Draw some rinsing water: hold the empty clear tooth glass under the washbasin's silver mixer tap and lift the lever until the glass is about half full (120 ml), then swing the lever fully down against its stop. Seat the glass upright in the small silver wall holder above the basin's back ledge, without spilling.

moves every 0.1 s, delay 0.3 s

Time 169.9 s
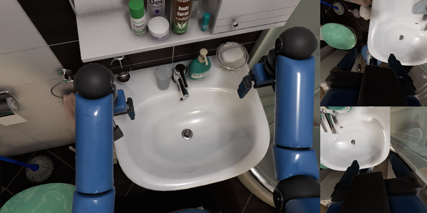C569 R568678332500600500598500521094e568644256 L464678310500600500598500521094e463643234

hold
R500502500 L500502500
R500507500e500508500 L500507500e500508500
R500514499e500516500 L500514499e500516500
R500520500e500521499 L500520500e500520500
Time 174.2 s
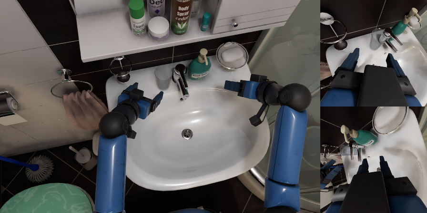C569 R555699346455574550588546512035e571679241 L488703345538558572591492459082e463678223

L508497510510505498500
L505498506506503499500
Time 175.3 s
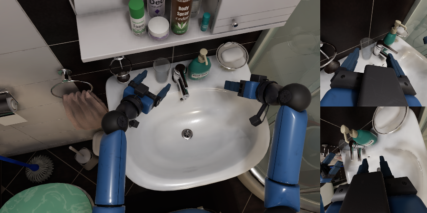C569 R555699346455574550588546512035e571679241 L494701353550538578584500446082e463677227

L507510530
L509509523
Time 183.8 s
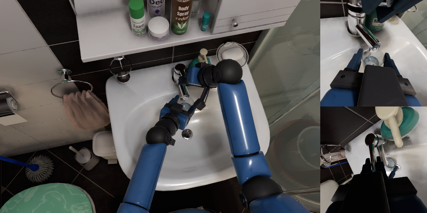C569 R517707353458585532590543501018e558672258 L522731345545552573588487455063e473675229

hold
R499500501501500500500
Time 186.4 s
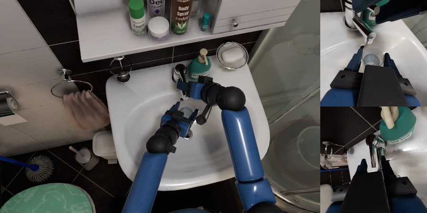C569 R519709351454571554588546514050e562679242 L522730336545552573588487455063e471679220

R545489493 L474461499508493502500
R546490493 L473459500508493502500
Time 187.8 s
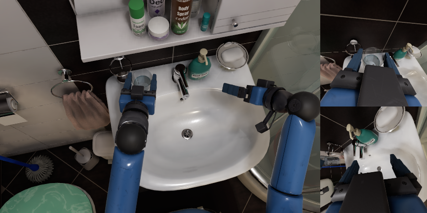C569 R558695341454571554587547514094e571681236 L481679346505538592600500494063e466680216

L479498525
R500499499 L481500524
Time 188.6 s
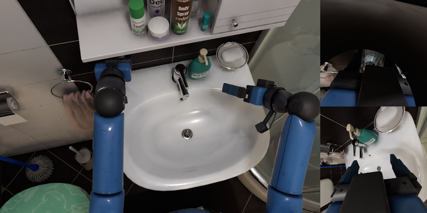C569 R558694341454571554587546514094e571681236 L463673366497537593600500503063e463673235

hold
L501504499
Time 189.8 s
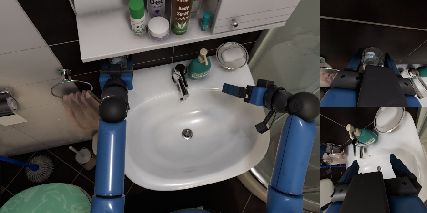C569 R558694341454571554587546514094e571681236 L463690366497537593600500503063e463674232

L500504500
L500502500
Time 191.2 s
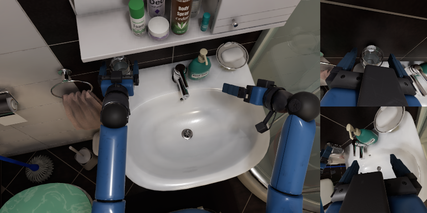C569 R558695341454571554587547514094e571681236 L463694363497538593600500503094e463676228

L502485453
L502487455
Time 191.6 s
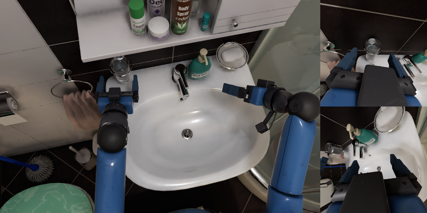C569 R558694341454571554587547514094e571681236 L464687345497538593600500503094e463681212

L501497490
hold
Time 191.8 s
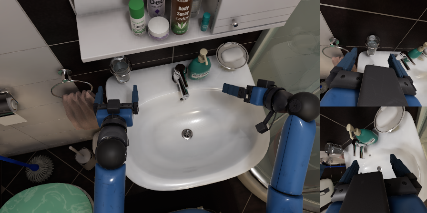C569 R558694341454571554587547514094e571681236 L465684334497538593600500503094e463683203

hold
hold
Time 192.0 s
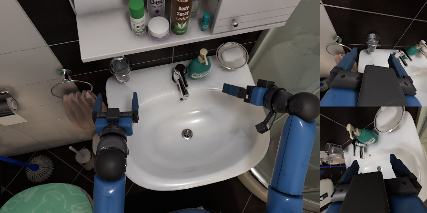C569 R558694341454571554587547514094e571681236 L465683329497538593600500503094e463683198

hold
hold
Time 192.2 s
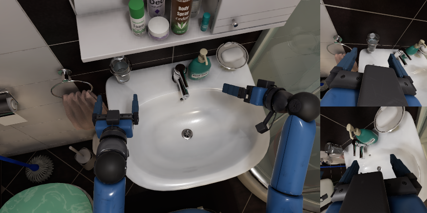C569 R558694341454571554587547514094e571681236 L465683328497538593600500503094e463683197

hold
hold
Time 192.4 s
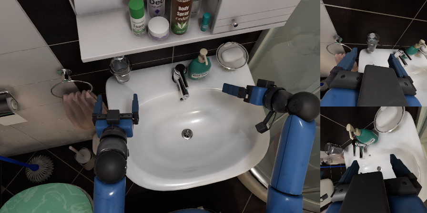C569 R558695341454571554587547514094e571681236 L465683329497538593600500503094e463683197

hold
hold
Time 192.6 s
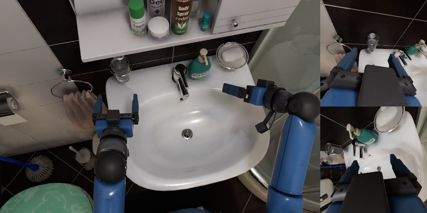C569 R558694341454571554587546514094e571681236 L465683328497538593600500503094e463683197

hold
hold
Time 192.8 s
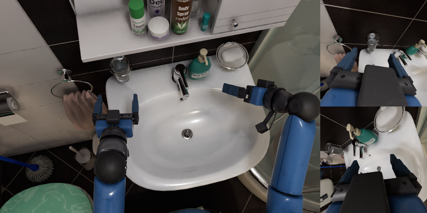C569 R558694341454571554587546514094e571681236 L465683328497538593600500503094e463683197

hold
hold
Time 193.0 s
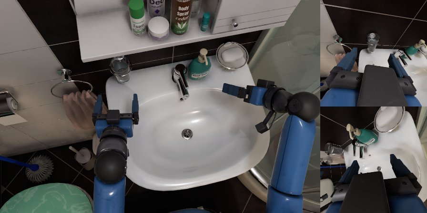C569 R558695341454571554587546514094e571681236 L465683329497538593600500503094e463683197

hold
hold
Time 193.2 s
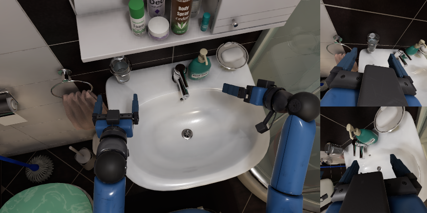C569 R558694341454571554587546514094e571681236 L465683329497538593600500503094e463683197

hold
hold
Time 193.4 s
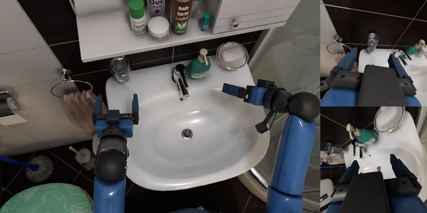C569 R558694341454571554587546514094e571681236 L465683329497538593600500503094e463683197

hold
hold
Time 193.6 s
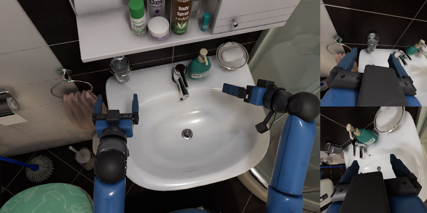C569 R558694341454571554587546514094e571681236 L465683329497538593600500503094e463683197

done
